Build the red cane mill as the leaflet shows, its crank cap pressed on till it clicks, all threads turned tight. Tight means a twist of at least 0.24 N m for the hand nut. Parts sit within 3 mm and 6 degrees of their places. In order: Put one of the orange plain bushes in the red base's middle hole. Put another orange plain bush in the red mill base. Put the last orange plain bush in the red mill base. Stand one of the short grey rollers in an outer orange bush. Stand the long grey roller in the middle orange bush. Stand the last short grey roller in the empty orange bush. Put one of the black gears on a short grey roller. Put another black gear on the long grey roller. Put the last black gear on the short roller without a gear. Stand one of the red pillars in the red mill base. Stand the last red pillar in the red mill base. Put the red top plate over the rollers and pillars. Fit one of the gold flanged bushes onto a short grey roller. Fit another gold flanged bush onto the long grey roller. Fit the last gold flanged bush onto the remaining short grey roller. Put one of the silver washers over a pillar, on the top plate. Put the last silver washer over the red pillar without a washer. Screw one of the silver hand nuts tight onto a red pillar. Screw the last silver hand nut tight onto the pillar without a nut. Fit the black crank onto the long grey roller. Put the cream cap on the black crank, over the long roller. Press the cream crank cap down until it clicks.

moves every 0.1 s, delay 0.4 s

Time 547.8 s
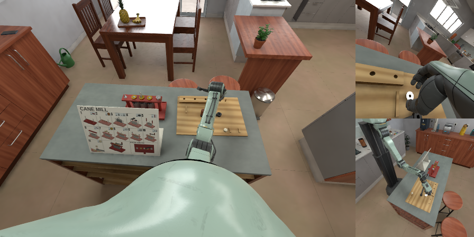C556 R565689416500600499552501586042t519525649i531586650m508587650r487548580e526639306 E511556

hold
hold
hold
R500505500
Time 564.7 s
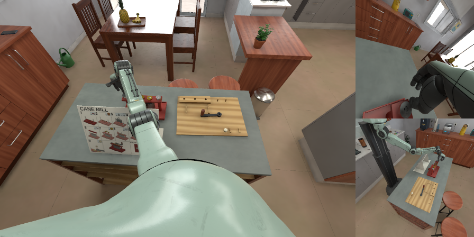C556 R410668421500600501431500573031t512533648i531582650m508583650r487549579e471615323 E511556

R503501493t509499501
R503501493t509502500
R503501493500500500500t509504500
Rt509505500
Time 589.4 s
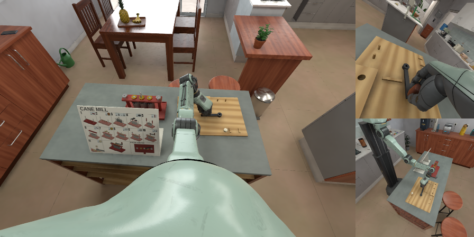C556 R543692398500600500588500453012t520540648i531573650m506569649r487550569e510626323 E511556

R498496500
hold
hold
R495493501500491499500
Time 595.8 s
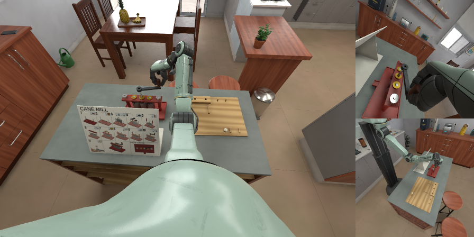C556 R473647415491600499409492540013t519539648i528573650m507570649r487552567e507621327 E511556

R500501498
R500500499500501500500
hold
hold
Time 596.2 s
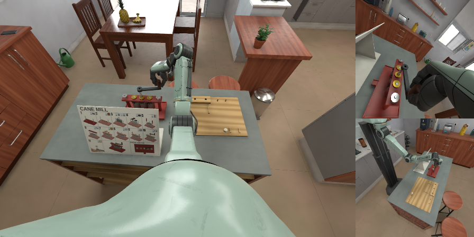C556 R473648414493600501411493545013t519539648i528573650m507570649r487552567e507624325 E511556

hold
hold
R500499500499499500500
R500499501499497500500
R500499502499496501500
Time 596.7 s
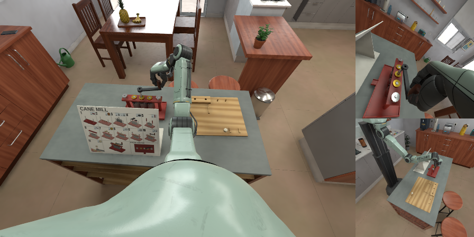C556 R473648414493600501411494546013t519539648i528573650m507570649r487552567e506625324 E511556

R500499502499496501500
R500499502499497500500
R500499501499498500500t503535485i499477490m500485492
hold
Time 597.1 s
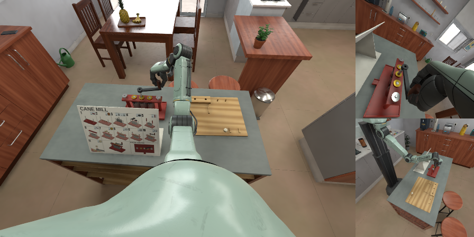C556 R473648415493600499410494542013t519539648i528573650m507570649r487552567e507622326 E511556

R500499500500499501500
hold
hold
hold
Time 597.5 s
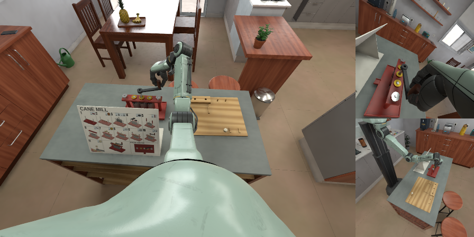C556 R473648415494600498408495539012t519540648i532572650m508570650r487552567e507620328 E511556

hold
hold
Rt504535485i494477490
hold
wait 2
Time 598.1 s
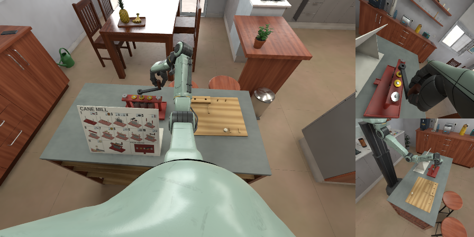C556 R473648415493600498408495539012t519540648i533572649m508570650r487552567e507620328 E511556

hold
hold
hold
Rt505535485
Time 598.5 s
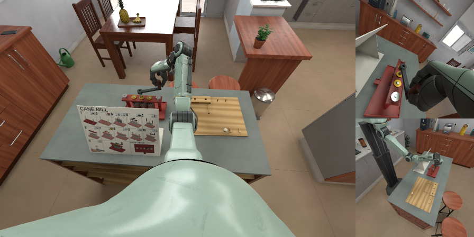C556 R473648415493600498408495539013t519540648i530572650m508570650r487552567e507620328 E511556

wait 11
Rt506535485
hold
R500499500500501500500
hold
R500499500500501500500
hold
hold
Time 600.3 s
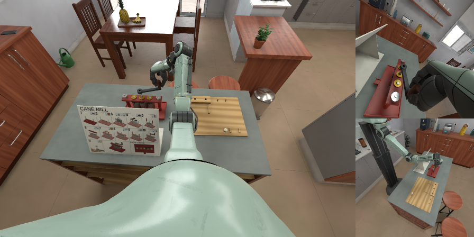C556 R473648415493600498408495539013t519539648i530572650m508570649r487552567e507620328 E511556

R500499499500501501500
hold
R500498500500501500500
hold
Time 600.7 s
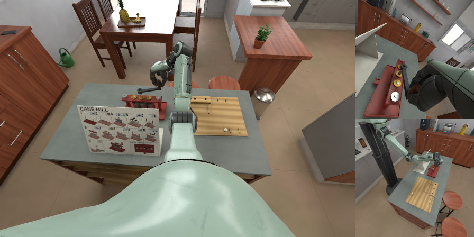C556 R473649416494600498409495540013t519539648i530573650m508570649r487552567e507620328 E511556

R500499500500501500500
R500499500
hold
hold
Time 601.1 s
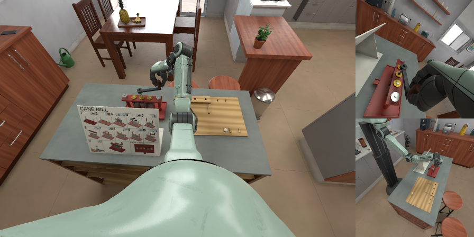C556 R473648416494600498409495541013t519539648i530573650m508570649r487552567e506621327 E511556

R500499500500501500500
hold
hold
R500499499
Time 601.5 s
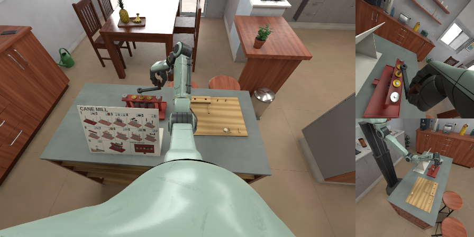C556 R473648416494600498409495542013t519539648i530573650m508570649r487552567e506621327 E511556

hold
hold
hold
hold
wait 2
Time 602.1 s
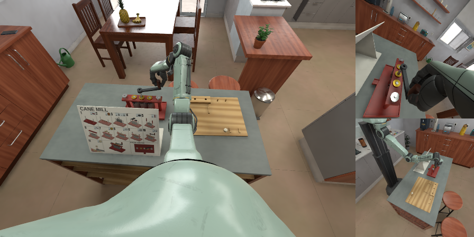C556 R473648416494600498410495543013t519539648i530573650m508570649r487552567e506621327 E511556

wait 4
R500499499
hold
R500499498t507535485m499485493
hold
R501498499
R501498499
hold
hold
Rt503535485i496475489m499487494
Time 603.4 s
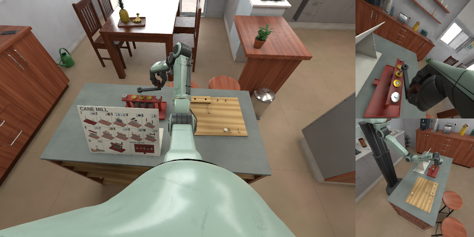C556 R473648415494600498410495543013t521539648i530573650m508569649r487552567e506622327 E511556

hold
hold
hold
hold
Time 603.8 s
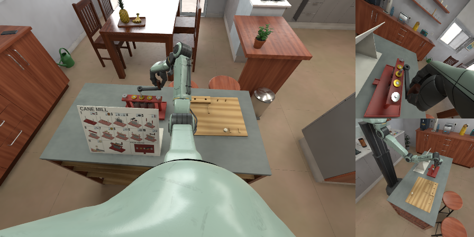C556 R473648415494600498410495543012t522539648i529573650m507568649r487552567e506622327 E511556

Rt502535485i499475489
hold
hold
Rt501535485
Rt500532487i498477490m501490495
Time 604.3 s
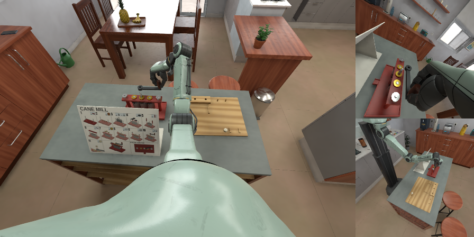C556 R473648415494600498410495543012t522539648i528573650m506568649r487552567e506622327 E511556

R500498499t499530489i498478491m501491496
R500496499t499528489i497479491m501492496
R500496500t500527490
R500496500t502526491i496480492
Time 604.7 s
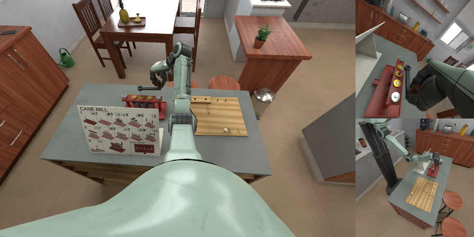C556 R473648415494600498410495543012t522539648i529573650m506568649r487552567e506622327 E511556

R500497500t502525491i497481492
Rt503525491
hold
Rt503524492
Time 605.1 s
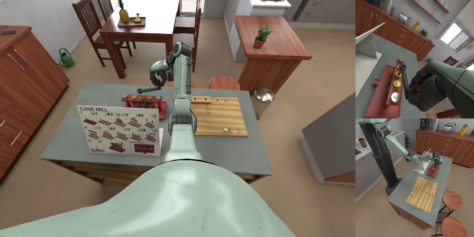C556 R473647415494600498410495543013t518539648i531572650m508571650r487552567e506621327 E511556

Rm499490496
hold
hold
hold
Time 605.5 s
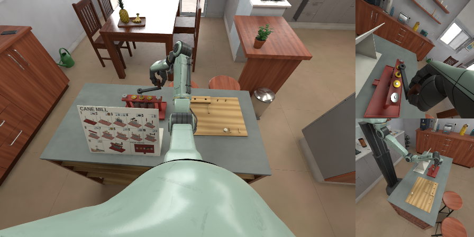C556 R473647415494600498410495543013t518539648i532572650m508571650r487552567e506621327 E511556

hold
hold
Rt504524492
hold
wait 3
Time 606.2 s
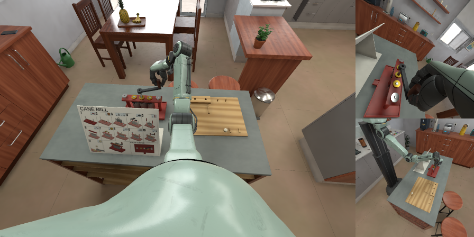C556 R473647415494600498410495543013t518539648i532572649m508570650r487552567e506621327 E511556

R500499500
R500500501t505524492
R500500501
R500500501
R499500501
R499501501
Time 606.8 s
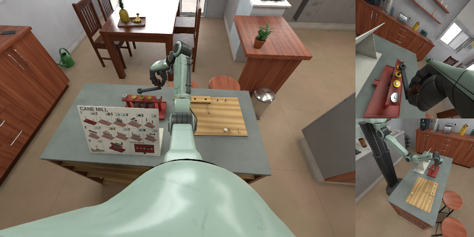C556 R473647415494600498410495543013t519539648i532572649m508570650r487552567e506621327 E511556

hold
R500500500
hold
R500499500
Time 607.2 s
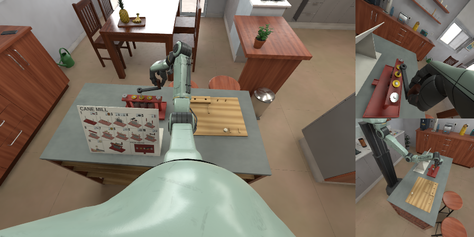C556 R473648416494600498410495543013t519539648i532572649m508570650r487552567e506621327 E511556

R500499500
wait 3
Rt505525491m500491496
hold
R501500499
